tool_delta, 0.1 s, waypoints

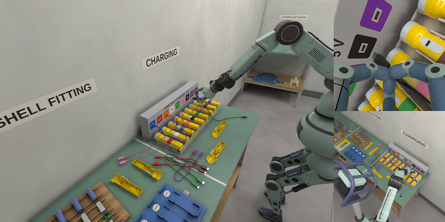R 189 576 1054, -55 70 45, 54 72 -44, 0, tips 0 -6 132, 8 4 133, -7 4 133. Base. Camera 679, -2 53 85, 100 4 0

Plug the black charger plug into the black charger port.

R496484512503497501500t500506496i488494491m511494492 B499500500
